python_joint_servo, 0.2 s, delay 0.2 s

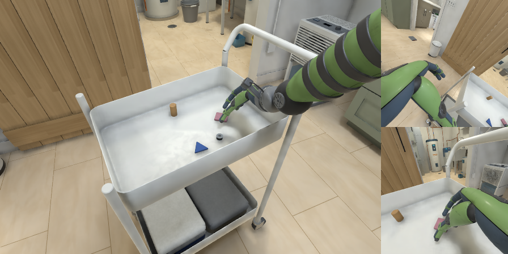R joints -14 58 -21 91 2 -20 44, 833 -153 723, 39 47 -79, 83 -56 7, 27, tips 16 11 146, 16 70 143, 6 35 73. L joints -19 -2 -35 146 -4 -20 50, 520 297 921, 53 -58 -61, -63 -76 18, 118, tips 15 27 141, 23 -110 144, 6 -110 144. Torso joints 350. Camera 368 115 1171, 69 -22 -69, -35 -94 -5
right.servo_j([-0.237, 1.017, -0.364, 1.580, 0.041, -0.353, 0.767])
right.gripper.move(0.027)
right.move_thumb(0.016, 0.011, 0.146)
right.move_index(0.016, 0.070, 0.143)
right.move_middle(0.006, 0.035, 0.073)
left.servo_j([-0.338, -0.042, -0.619, 2.555, -0.065, -0.354, 0.876])
left.gripper.move(0.118)
left.move_thumb(0.015, 0.027, 0.141)
left.move_index(0.023, -0.110, 0.144)
left.move_middle(0.006, -0.110, 0.144)
torso.move(0.350)

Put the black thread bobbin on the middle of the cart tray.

right.servo_j([0.013, 0.888, -0.063, 1.687, -0.356, -0.269, 0.744])
right.gripper.move(0.026)
right.move_thumb(0.015, 0.011, 0.147)
right.move_index(0.016, 0.071, 0.143)
right.move_middle(0.006, 0.034, 0.078)
